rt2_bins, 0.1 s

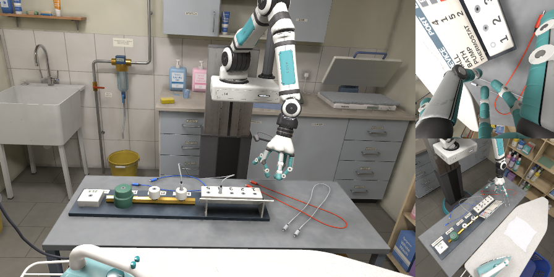R 561 116 144, 30 -19 -94, -10 97 -23, 26, tips 0 -21 147, 113 -36 129, 12 17 147, -13 17 147, -113 -36 129. Base. Camera 1527 -186 706, -91 5 -40, 3 100 6

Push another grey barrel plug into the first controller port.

0 131 133 126 118 130 137 214 128 128 128 128 128 128 128 128 128 128 128 128 128 128 128 128 128 128
